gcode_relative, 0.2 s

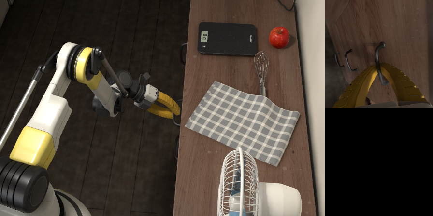R 599 -361 653, 0 -78 -63, 0 -63 78, 6. Camera -585 -442 2185, 62 7 -78, 9 -100 -2

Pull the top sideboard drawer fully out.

G91 G1 X0.2 Y32.0 Z0.2 A0.0 B0.0 C0.0 S0.0
